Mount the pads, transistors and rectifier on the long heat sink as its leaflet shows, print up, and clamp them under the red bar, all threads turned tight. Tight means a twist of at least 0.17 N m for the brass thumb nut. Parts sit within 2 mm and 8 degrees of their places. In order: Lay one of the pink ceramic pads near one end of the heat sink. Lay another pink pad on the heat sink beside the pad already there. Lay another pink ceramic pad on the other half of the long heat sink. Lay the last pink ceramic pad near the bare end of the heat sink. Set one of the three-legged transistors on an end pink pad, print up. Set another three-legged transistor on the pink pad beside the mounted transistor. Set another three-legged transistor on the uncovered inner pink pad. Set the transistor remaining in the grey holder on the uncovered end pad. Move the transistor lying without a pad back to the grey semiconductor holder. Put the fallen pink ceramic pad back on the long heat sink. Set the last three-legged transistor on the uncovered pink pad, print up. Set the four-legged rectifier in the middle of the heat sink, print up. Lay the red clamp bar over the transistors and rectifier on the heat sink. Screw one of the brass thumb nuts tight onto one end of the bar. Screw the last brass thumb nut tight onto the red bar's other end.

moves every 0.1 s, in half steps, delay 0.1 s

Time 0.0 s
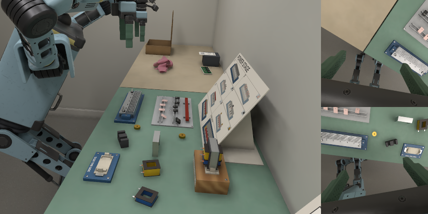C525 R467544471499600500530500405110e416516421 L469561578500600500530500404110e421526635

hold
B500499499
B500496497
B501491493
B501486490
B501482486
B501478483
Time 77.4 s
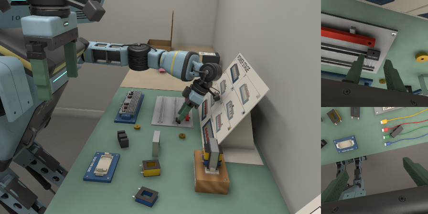C525 R449544370499600500494500400110e383516341 L518619485455589503493499400040e474567518

L498502501500500500497
L499510503501500497496
L498518505
L493520505
L491520504
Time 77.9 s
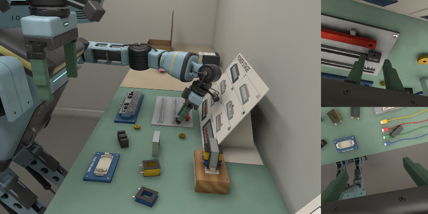C525 R449544370499600500494500400110e383516341 L518621486456590503493500400036e475567521

L494514500
hold
hold
L500500500500500500497
hold
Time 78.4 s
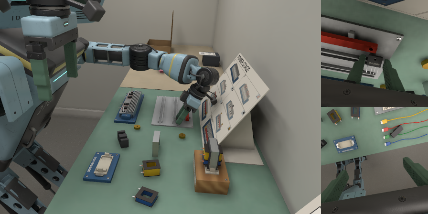C525 R449544370499600500494500400110e383516341 L517624486456590503493500400036e475569524

L500500500500500500497
hold
L500500500500500500497
hold
L500498500
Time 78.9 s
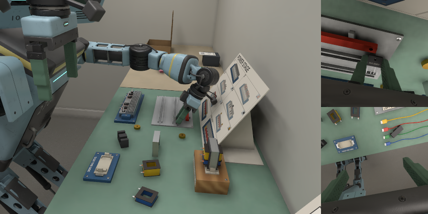C525 R449544370499600500494500400110e383516341 L517624486456590503493500400028e475569524

L500488500
L498478501
L486468508500500496500
L474464517501500491500
L462468524499500487500
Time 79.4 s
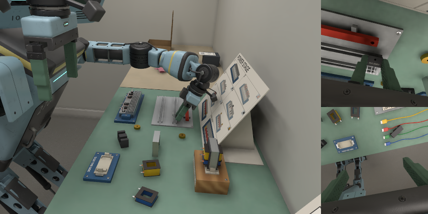C525 R449544370499600500494500400110e383516341 L516619487457590503493500400028e475566528

L451484528499500486500e489472601
L447492530498500484500e483476597
L440494534497500482500e477480595
L431494538498500479500e468482599
L424494543498500479500e461482597
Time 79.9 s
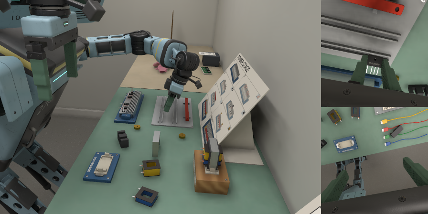C525 R449544370499600500494500400110e383516341 L502615495471596502493500400028e472559555

L419490545497500477500
L418492548499500475500
L418492548499500475500
L417490546499500477500
L417490546499500477500e441488569
